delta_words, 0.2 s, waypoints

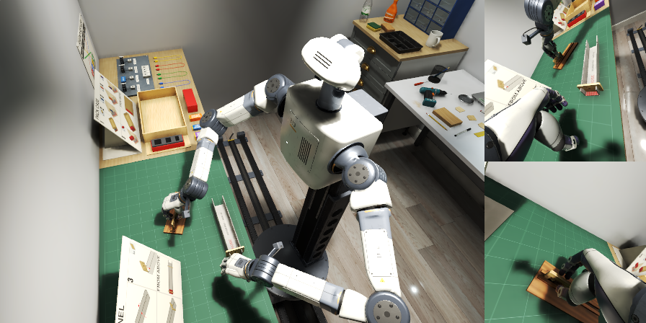R -255 1114 677, 0 100 0, -100 0 9, 18, tips 15 30 124, 24 63 126, 6 64 125, -10 40 66, -21 40 59. L 17 1070 428, 0 100 0, 80 0 -59, 64, tips 15 -8 125, 21 -86 126, 4 -86 126, -12 -87 121, -28 -89 109. Base. Camera 1169, 2 75 66, 100 -3 0

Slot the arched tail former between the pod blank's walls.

R right 0 tipaway 0 close 6t500504500i500494500m500496500r500500500l500500500 L right 0 open 1t500500500i500500500m500500500r500501500l500499500 B500500500
